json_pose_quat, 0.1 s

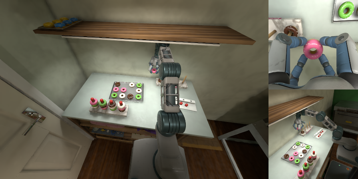R 759 80 175, 14 2 -99, 69 71 11, 50, tips 0 -34 157, 35 0 157, 0 34 157, -35 0 157. Base. Camera 18 174 707, 66 9 -75, 14 -99 0
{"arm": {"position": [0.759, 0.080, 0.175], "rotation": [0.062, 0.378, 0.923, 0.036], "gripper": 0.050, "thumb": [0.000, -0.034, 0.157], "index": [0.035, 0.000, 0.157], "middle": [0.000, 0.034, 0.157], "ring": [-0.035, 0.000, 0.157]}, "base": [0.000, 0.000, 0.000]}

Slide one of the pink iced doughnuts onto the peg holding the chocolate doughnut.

{"arm": {"position": [0.765, 0.029, 0.179], "rotation": [0.070, 0.381, 0.921, 0.030], "gripper": 0.035, "thumb": [0.000, -0.031, 0.156], "index": [0.028, 0.000, 0.155], "middle": [0.000, 0.028, 0.155], "ring": [-0.028, 0.000, 0.155]}}
